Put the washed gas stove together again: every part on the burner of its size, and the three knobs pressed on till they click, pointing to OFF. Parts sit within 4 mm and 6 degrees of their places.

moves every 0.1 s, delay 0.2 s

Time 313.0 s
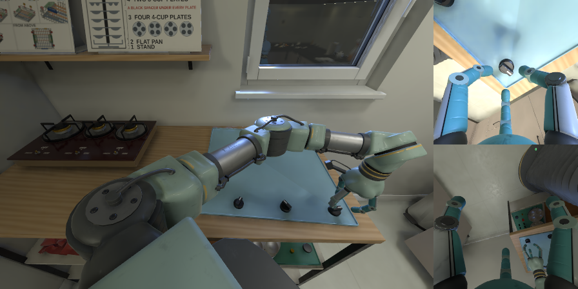C540 R611565218500600500437500577142t500418647i571541647m429541647e616531152 L603623319500600500523500597053t500534647i529483647m470483646e534566334 E550540

L499530501
L499528501t500496500i497502500m503502500
L499521500t500495500i496502500m504502500
L499513500i496502500m504502500
Lt500497499i496502499m503502499
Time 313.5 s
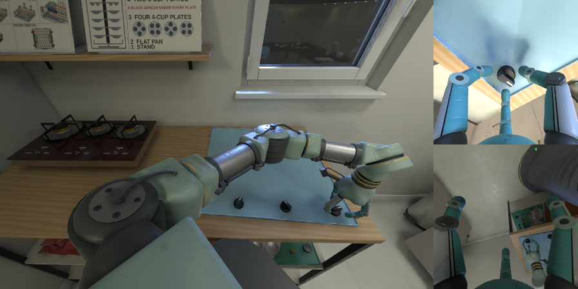C540 R611565218500600500437500577142t500418647i571541647m429541647e616531152 L603633319499600500523500597050t500533647i528484647m471483646e534571333 E550540

Lt500491497i489507496m511507496
Lt500497499i497502499m503502499
L498499500t500494499i493504498m508504498
Lt500499500i497501500m502501500
Lt500491497i488507495m512507495
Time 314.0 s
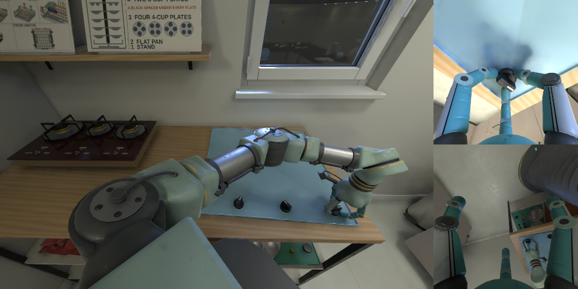C540 R611565218500600500437500577142t500418647i571541647m429541647e616531152 L603636319500600500523500597035t500526645i522488645m478487645e534574333 E550540

Lt500485494i480511490m519511490
Lt500484493i479512489m521512489
hold
Li480511489
Lm520510490
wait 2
L498495500
L496490500
L487482503
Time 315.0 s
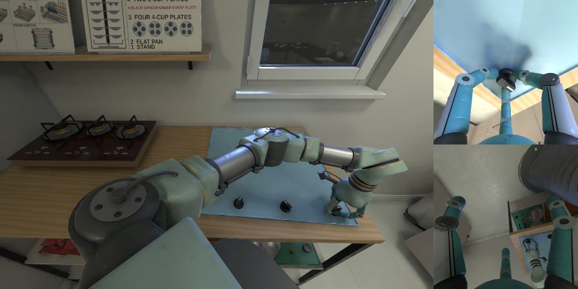C540 R611565218500600500437500577142t500418647i571541647m429541647e616531152 L603636319500600500523500597031t500524645i520489645m479488645e534574333 E550540

L475475507
L457469514499498500500
L440467520499497500500
L427469524499494500500
L419474526500493500500
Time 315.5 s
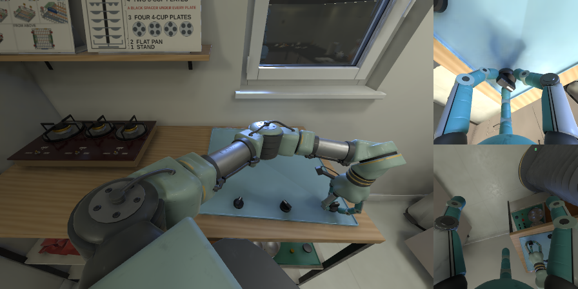C540 R611565218500600500437500577142t500418647i571541647m429541647e615531152 L598630321500600500523500597031t500524645i520489645m479488645e529571338 E550540

L414481527500490500500
L412486527500488501500e421501537
L411490528499486501500
L410493528499485501500
L411493529499483501500
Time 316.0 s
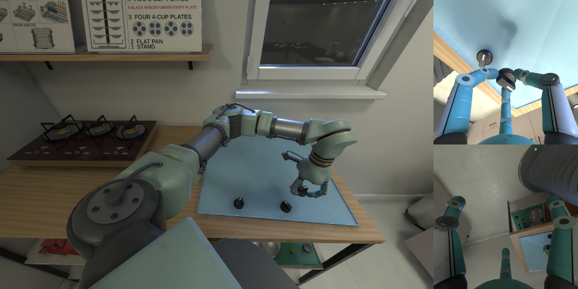C540 R611565217500600500437500577142t500418647i571541647m429541647e616531152 L570621330501600500513499599031t500524645i520489645m479488645e504567356 E550540

L411494528500482501500
L411494528500480501500
L411494528500479500500
L411494528500478500500
L411493528500478500500
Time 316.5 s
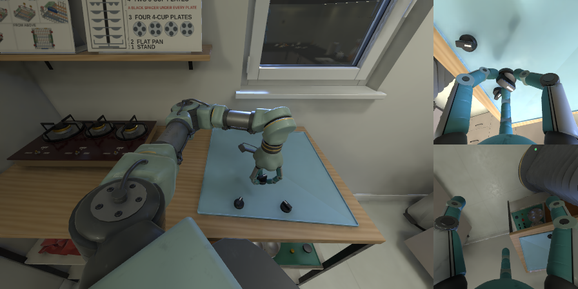C540 R612565217500600500437500577142t500418647i571541647m429541647e616531152 L537619341500600500491500600031t500524645i520489645m479488645e470568363 E550540

L411493527500477501500
L412493527500477501500
L412493527500476501500
L412493528500476500500
L412493527500476501500
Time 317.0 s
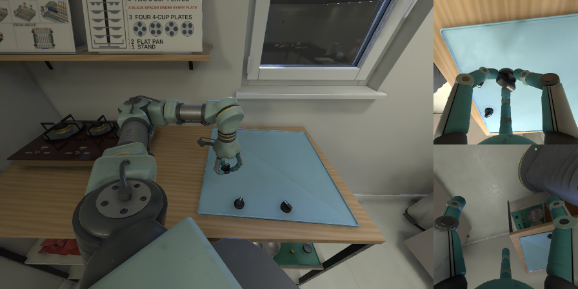C540 R612565218500600500437500577142t500418647i571541647m429541647e616531152 L504617352500600500463500593031t500524645i520489645m479488645e434563357 E550540

L412493528500476501500
L412493528500476501500e441472447
L412493527501477500500e451475448
L411493527501478500500e458481450
L411493527501479500500i479510489m520510490
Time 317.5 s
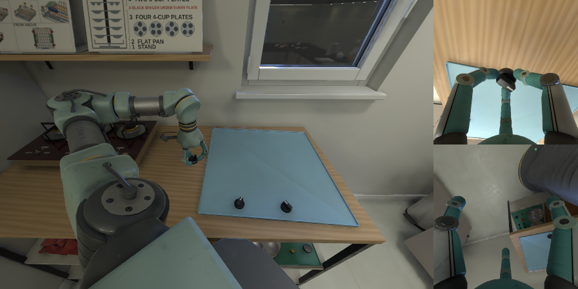C540 R612565218500600500437500577142t500418647i571541647m429541647e617531152 L472615363500600499436501577031t500524645i520489645m479488645e405551340 E550540

L411493527500479500500
L412494527500480501500
L412495527500482501500e485491474
L413496527501484501500e489496481
L416498525501485501500
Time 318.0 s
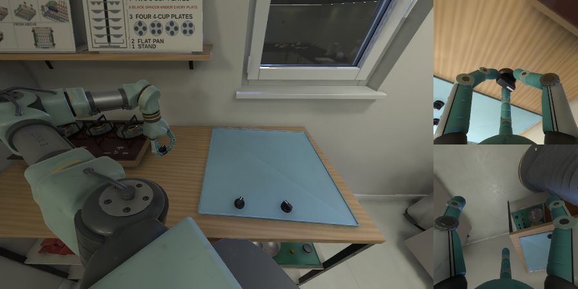C540 R612565218500600500437500577142t500418647i571541647m429541647e617531153 L439612374501600499417501556031t500524645i520488645m479488645e392544322 E550540

L422499523501486500500
L431501520500488500500
L442501517500491501500
L455501513500494501500
L467500510501496501500
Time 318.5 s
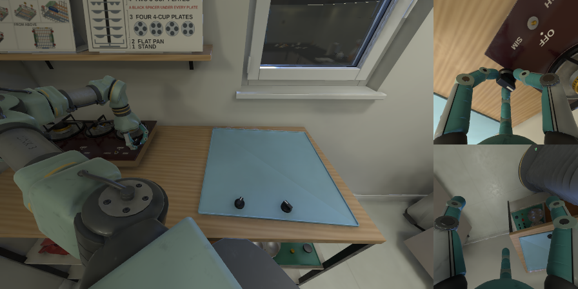C540 R612565218500600500437500577142t500418647i571541647m429541647e617531153 L408612384501600500408501539031t500524645i520488645m479488645e389543317 E550540

L479499506
L487499503
hold
hold
hold
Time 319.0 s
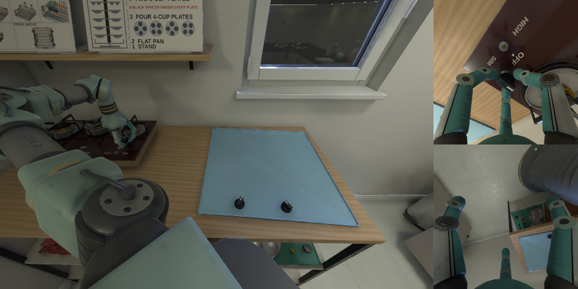C540 R612565218500600500437500577142t500418647i571541647m429541647e617531152 L395613388500600500406500533031t500524645i520488645m479488645e390543319 E550540

hold
Lm521509490
hold
hold
L500498498
hold
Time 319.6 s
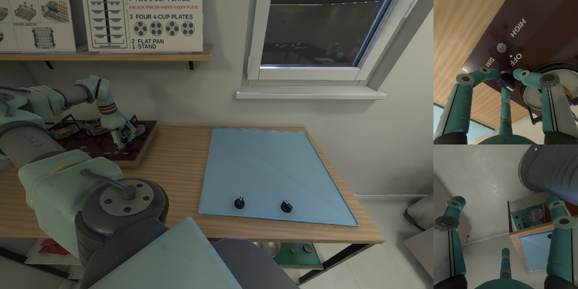C540 R612565218500600500437500577142t500418647i571541647m429541647e617531152 L395613388500600500406500533031t500524645i520488645m479488645e390543319 E550540

hold
hold
hold
L501498498
hold
L502498497
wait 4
L496498495500499500500
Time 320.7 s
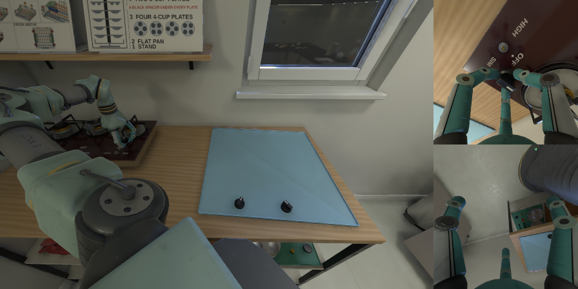C540 R612565218500600500437500577142t500418647i571541647m429541647e617531152 L395613388500600500406500533031t500524645i520488645m479488645e390543318 E550540

L491499489
L483499480499498500500
L477501474e489499479
L478502474e489501478
L482503479500499500500
L489503486
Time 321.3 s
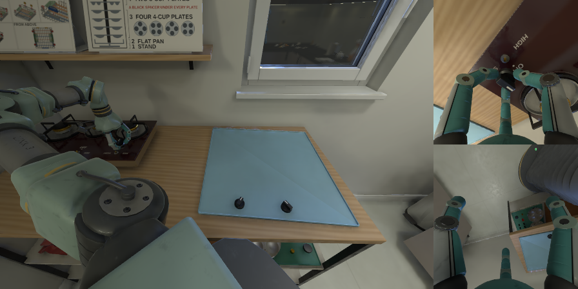C540 R612565218500600500437500577142t500418647i571541647m429541647e617531152 L391613383500600499405500532031t500524645i520488645m479488645e388542315 E550540

L494503493
L498503497
L499504498
L500504498
L500504498
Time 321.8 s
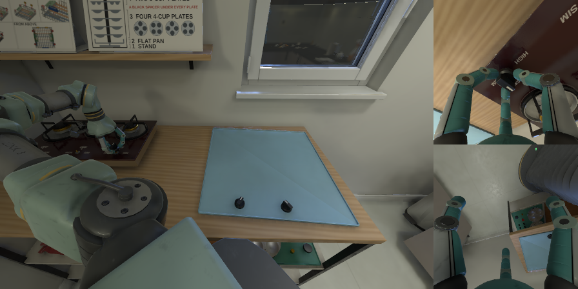C540 R612565218500600500437500577142t500418647i571541647m429541647e617531153 L387615379500600499405500531031t500524645i520488645m479488645e386542310 E550540

L500504499
L500506499
L500507499
L500508499
hold
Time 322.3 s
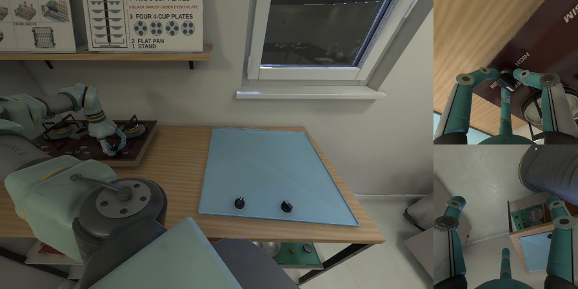C540 R612565218500600500437500577142t500418647i571541647m429541647e617531153 L387617379500600499405500531031t500524645i520488645m479488645e385543310 E550540

hold
hold
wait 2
L500504498t500477489i469516479m531515480
L500507498t500471483i463519470m537519471
L500511498i462520470m538520471
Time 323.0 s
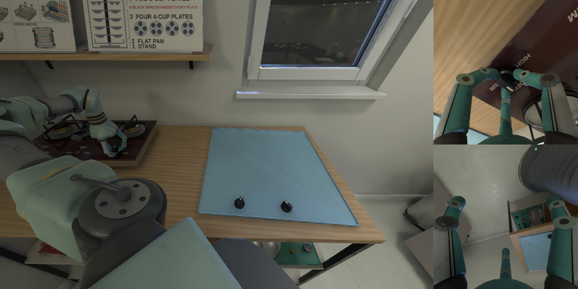C540 R612565218500600500437500577142t500418647i571541647m429541647e617531153 L387619379500600499405500531031t500523645i520488645m479488645e385544311 E550540

L500513498
L500516498t500471483i464521472m536521472
L500518499
L500518499
hold
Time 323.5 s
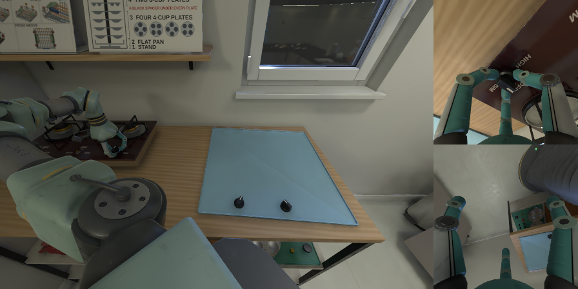C539 R612565218500600500437500577142t500418647i571541647m429541647e616531154 L386620380500600501405499531029t500523644i519489643m479489644e385545312 E550540

L500511499
L500505499
L500499499
L500495499
L500494499
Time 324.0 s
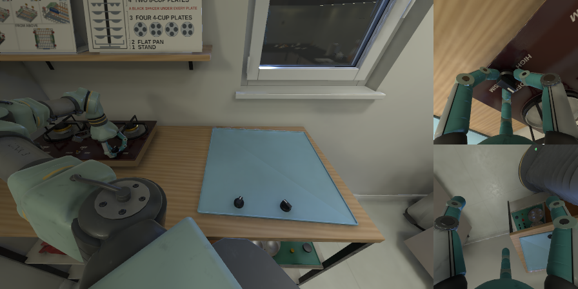C539 R612565218500600500437500577142t500418647i571541647m429541647e616531154 L386620380499600500405499531029t500524644i519490643m479490643e385545312 E550540

L500495498
hold
hold
L500498498
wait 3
Lt500474486i468518477m532518478
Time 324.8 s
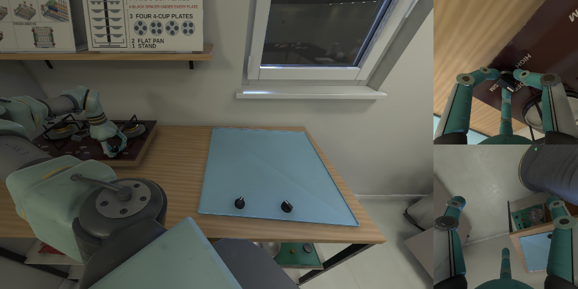C540 R612565218500600500437500577142t500418647i571541647m429541647e617531152 L387619379500600499405500531030t500523644i519490644m479490644e386544310 E550540

Lt500489495i485508493m515508493
Lt500501500i500500501m500500501
Lt500502500i501499500m499499500
Lt500502500i502499500m498499500
hold
Lt500501500
hold
L500498499
L500493499t500499500
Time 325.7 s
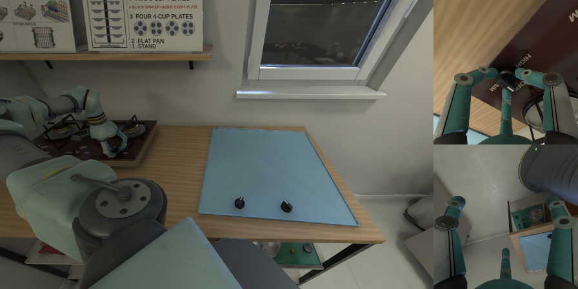C540 R612565218500600500437500577142t500418647i571541647m429541647e617531153 L387619379500600499405500531037t500527645i522488645m476488645e386544310 E550540

L500487499
L502477498
L505468497
L518464494t500503501i504497501m498498501
L534465491500501500500t500505501i505496501m496497501
L555473486500502500500t500507502i507495502m495495502e500488494
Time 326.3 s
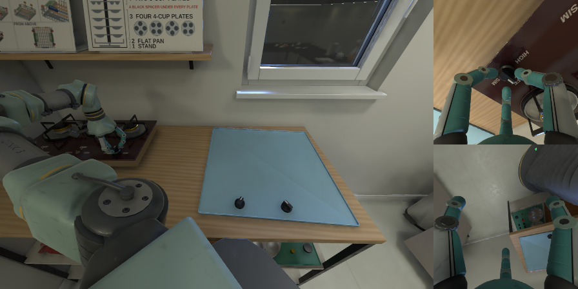C540 R612565218500600500437500577142t500418647i571541647m429541647e617531153 L388613378500600499405500531036t500526645i522488645m476488645e386541310 E550540

L571482483500504500500m495496501e501494499
L582492480500507500500i504498501e502501505
L587499479500509499500t500502500
L589505478500511499500
L589507478500512499500
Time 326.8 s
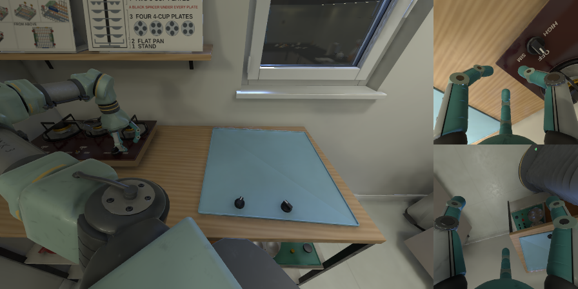C540 R612565218500600500437500577142t500418647i571541647m429541647e617531153 L410605374499600499406499535051t500534647i529483647m470483646e386536308 E550540

L589509477500514499500
L589509477500515499500e522516543
L589510477500517499500e528522550
L589510478499518499500
L589510478499519499500
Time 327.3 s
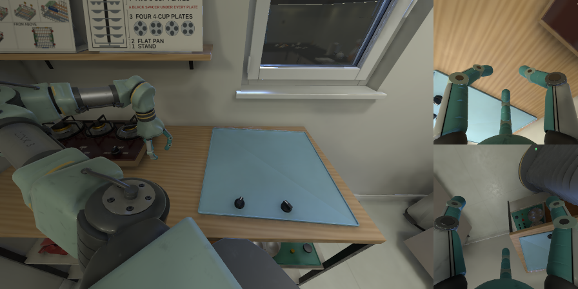C540 R612565218500600500437500577142t500418647i571541647m429541647e617531153 L443608366499600500414500550053t500535646i530483647m470483646e390539318 E550540

L589509478500520500500
L589510477500520500500
L589510476500520500500
L588510474500520499500
L587509471500521499500
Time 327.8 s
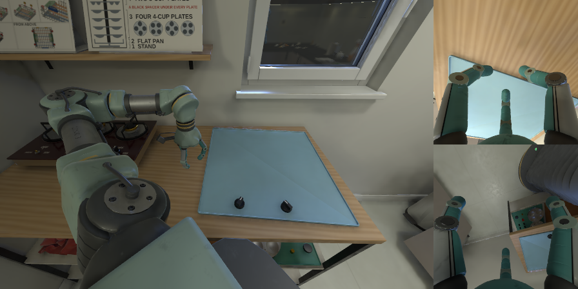C540 R612565218500600500437500577142t500418647i571541647m429541647e617531152 L477612358499600499429500570053t500535646i530483647m470483646e406550340 E550540

L586509467500520499500e591536542
L585509464500520499500e596532534
L584509462500519499500
L583509461500519500500
L582509461500518500500
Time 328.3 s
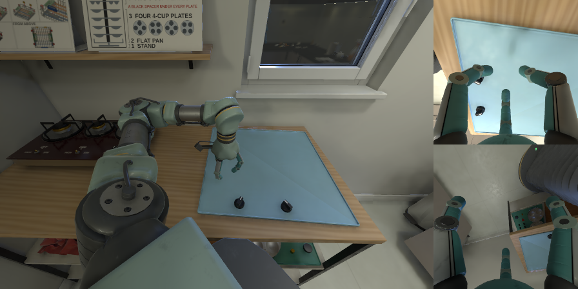C540 R612565218500600500437500577142t500418647i571541647m429541647e616531152 L509616347499600499450500586053t500535646i530483647m470483646e437565358 E550540

L582510461500517500500
L579510462500515499500
L574511464500513499500
L565510468500511499500
L555510473500510499500
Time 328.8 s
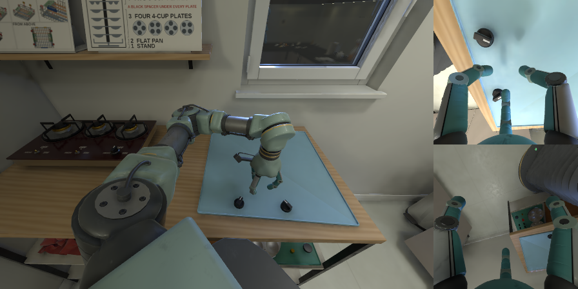C540 R612565218500600500437500577142t500418647i571541647m429541647e616531152 L540620333499600499470501595053t500535646i530483647m470483646e474572362 E550540

L543508479
L532506484500505499500
L521503490500503499500
L512502494
hold
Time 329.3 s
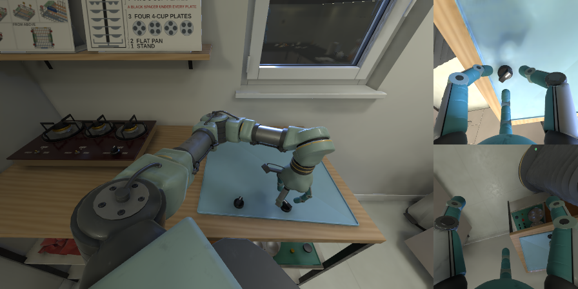C540 R611565217500600500437500577142t500418647i571541647m429541647e616531152 L559624324499600499480501598053t500535646i530483647m470483646e497575357 E550540

hold
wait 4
L498499501
hold
L497499501
hold
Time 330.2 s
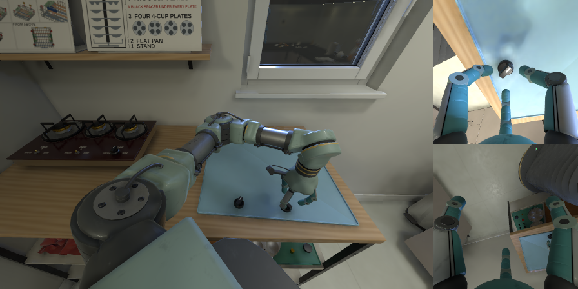C540 R612565217500600500437500577142t500418647i571541647m429541647e616531152 L561625323500600499482501598053t500535646i530483647m470483646e500575356 E550540

hold
hold
L499503500501500500500
L499507499
L499515499
L499521498
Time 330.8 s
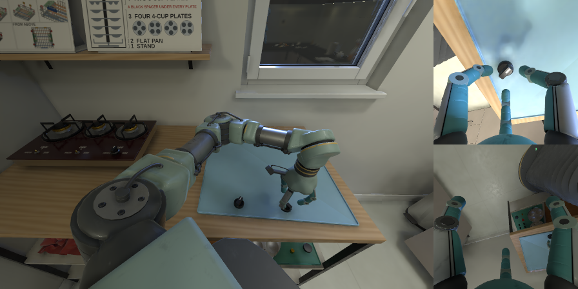C540 R612565217500600500437500577142t500418647i571541647m429541647e616531152 L561625323500600499482501598053t500535646i530483647m470483646e499575356 E550540

L499524498
L499522499t500496500i496502500m503501500
L499516500m504502500
L499511500t500495500i496502500
Lt500499500m502501500
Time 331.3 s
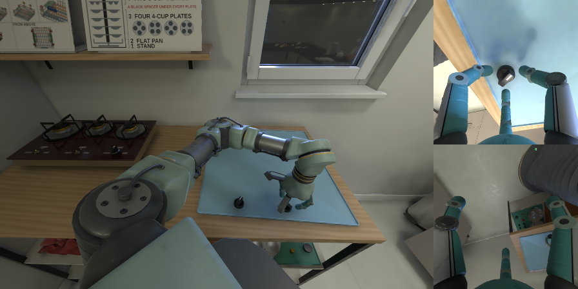C540 R612565218500600500437500577142t500418647i571541647m429541647e616531152 L561632323499600500482500598052t500534646i529483647m470483646e499580355 E550540

Lt500492498i490506497m509505497
Lt500497499i496502499m504502499
Lt500492498i490506496m510506497
Lt500501501i500500501m499499501
Lt500494498i491505497m508504497
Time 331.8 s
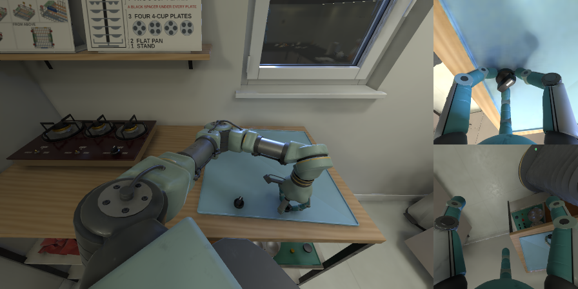C540 R612565218500600500437500577142t500418647i571541647m429541647e616531152 L561635323499600500482500598035t500526645i521488645m478487645e499582355 E550540

Lt500487495i483509492m516509493
Lt500482492i478512488m521512489
hold
Lt500484493i480511489
Lm519512489
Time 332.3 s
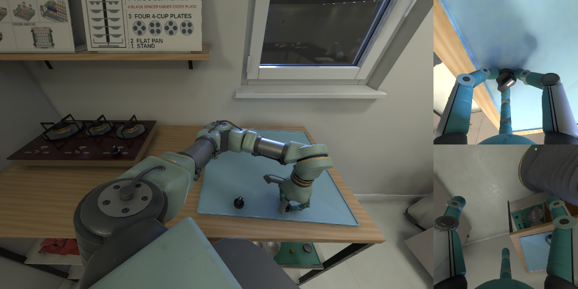C540 R612565218500600500437500577142t500418647i571541647m429541647e616531152 L561635323499600500482500598031t500525645i519489645m479488645e499582355 E550540

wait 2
L498495500
L496490501
L487482505500501499500
L475475510500503500500
L456469519500510500500
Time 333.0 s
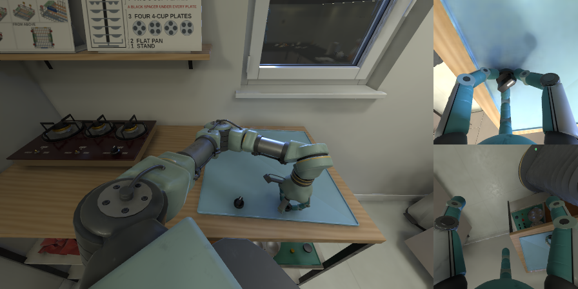C540 R612565217500600500437500577142t500418647i571541647m429541647e616531152 L561634323500600500482500598031t500524645i519489645m480488645e499581355 E550540

L440467526500518500500
L426471531500527500500i480510489m519513490
L419477534500534500500
L416487535500537500500
L416496535500537500500
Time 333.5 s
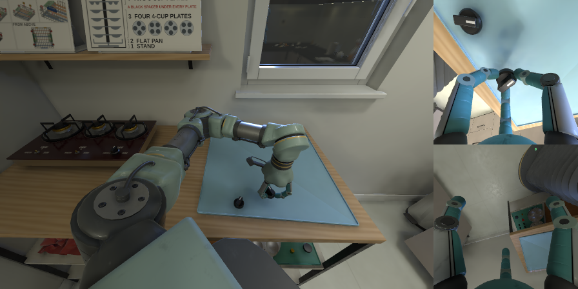C540 R611565217500600500437500577142t500418647i571541647m429541647e616531152 L543624331500600500500500600031t500524645i519489645m479488645e483573361 E550540

L423504532500532501500
L433508527500525501500
L451507519500516501500
L468505512
L483502506
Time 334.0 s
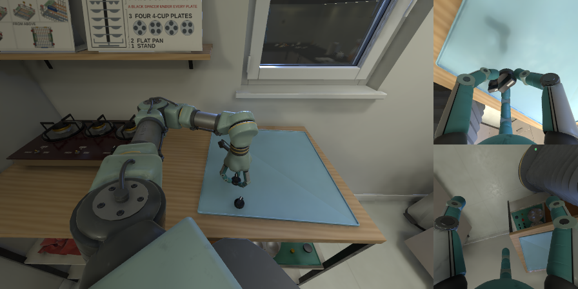C540 R612565218500600500437500577142t500418647i571541647m429541647e616531152 L514623343500600500541500591031t500524645i519489645m479488645e449565362 E550540

hold
hold
hold
hold
hold
hold
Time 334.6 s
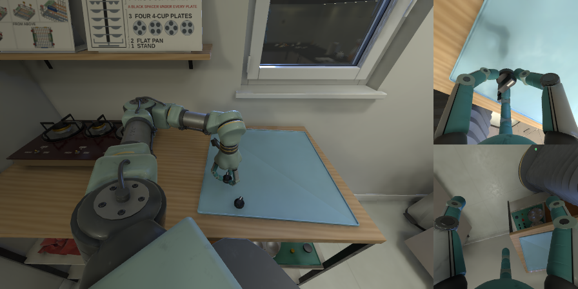C540 R612565218500600500437500577142t500418647i571541647m429541647e616531152 L508624346500600500546500589031t500524645i519489645m479488645e440564359 E550540

L500499499
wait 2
L500499499 B498502501
B492508504
B484517509
B474526513
Li481511490m519514489 B466535517
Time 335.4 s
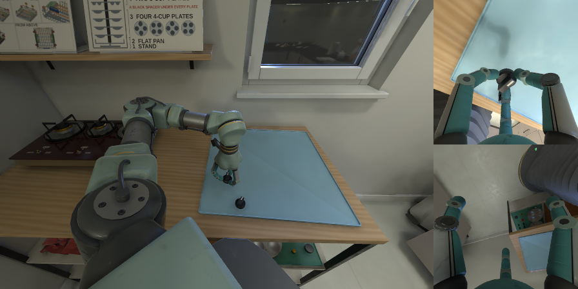C540 R611565218499600500437499577142t500418647i571541647m429541647e615531152 L508624346499600500546500589031t500524645i519489645m479488645e439564360 E550540

L494499501 B459541521
L496499500500500499500 B454546524
L500499500 B451549525
B449551525
B450550525
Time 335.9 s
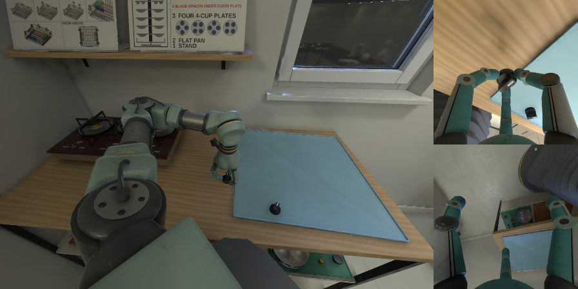C540 R611564217500600500436500577142t500418647i571541647m429541647e619531150 L508624345500600500546500589031t500525645i518489645m479489645e444564359 E550540

B453547525
B457543523
B463537520
B470530515
B479521511
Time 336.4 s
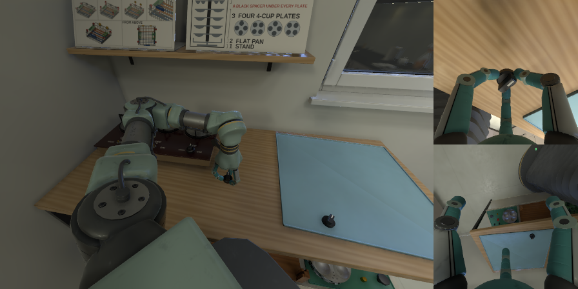C540 R612564218500600500437500577142t500418647i571541647m429541647e620531151 L509625345500600500546500589031t500525645i518489645m479489645e445564359 E550540

B488512506
hold
hold
hold
hold
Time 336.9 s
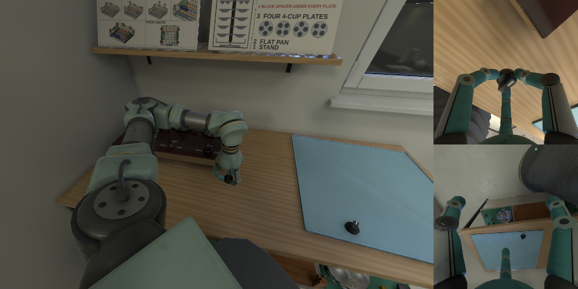C540 R613565218500600500437500577142t500418647i571541647m429541647e618531152 L510624345500600500546500589031t500525645i518489645m479489645e442564360 E551540

hold
hold
hold
Li483511490m520512489
hold
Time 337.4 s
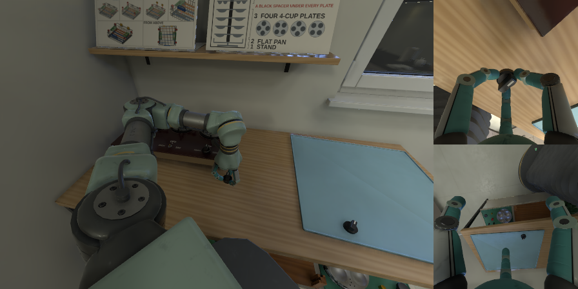C540 R612564218500600500437500577142t500418647i571541647m429541647e617531152 L509624345500600500546500589031t500525645i518489645m479489645e440564359 E550540

hold
hold
Lt499487494i485508492m517512491
Lt499490496i489506495m513509494
hold
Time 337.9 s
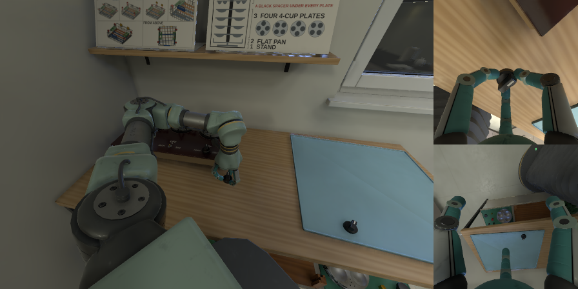C540 R612565218500600500437500577142t500418647i571541647m429541647e616531152 L509624345500600500546500589031t500525645i519490645m479488645e440564360 E550540

L496496501
L491491504
L480482511
L467470518
L454461526
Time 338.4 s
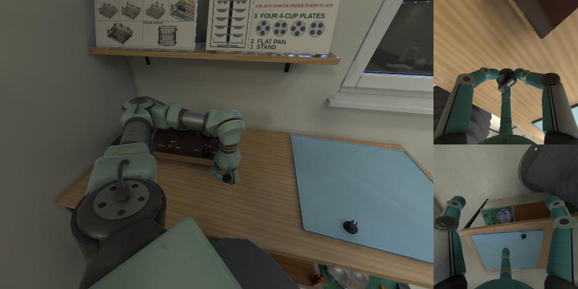C540 R612565218500600500437500577142t500418647i571541647m429541647e616531152 L508623346500600500546500589031t500525645i519490645m479488645e439564359 E550540

L444455532
L437457535
L433463538
L430475539t499488495i487507494m514510493
L428489540t499488495
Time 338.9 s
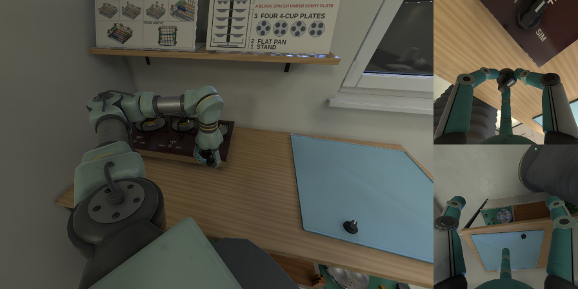C540 R612565218500600500437500577142t500418647i571541647m429541647e616531152 L490610357500600500546500589031t500525645i519490645m479488645e422557352 E550540

L430502539t499488495
L433511538t499488495e467495470
L440515533e475496475
L448515529e481500481
L459513522t499487495i487508493m515511492e487500486
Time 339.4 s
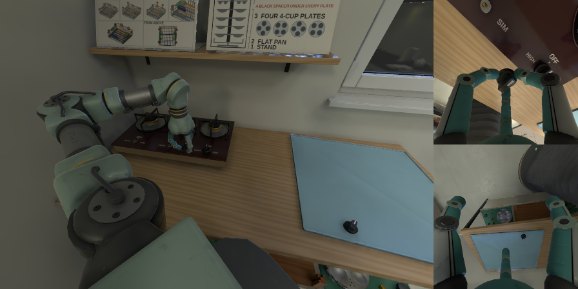C540 R612565218500600500437500577142t500418647i571541647m429541647e617531152 L465607372500600499546500589031t500525645i519489645m479489645e404553339 E550540

L469509517
L479506511
L487503506
L493501502
hold
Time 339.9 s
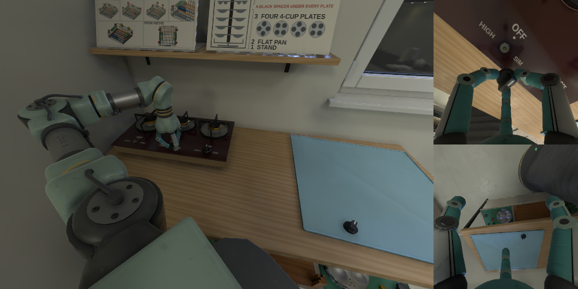C540 R612565218500600500437500577142t500418647i571541647m429541647e617531152 L451612380500600500546500589031t500525645i519490645m479489645e399553333 E550540

hold
hold
hold
L500498499
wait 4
L497499503500502500500
L493499508
L488500517500503500500
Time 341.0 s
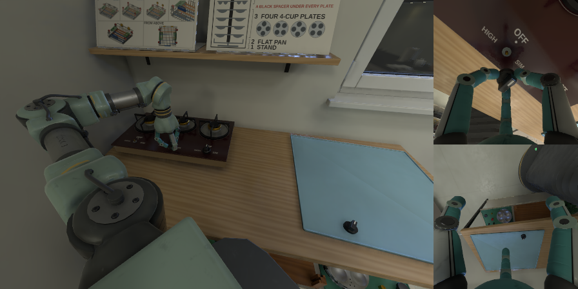C540 R612565218500600500437500577142t500418647i571541647m429541647e617531152 L450613381500600500546500589031t500525645i519490645m479489645e398553332 E550540

L485501522500503500500
L485502522500503500500
L488503518
L492503511t499487494i487507494m516511491
L496503505
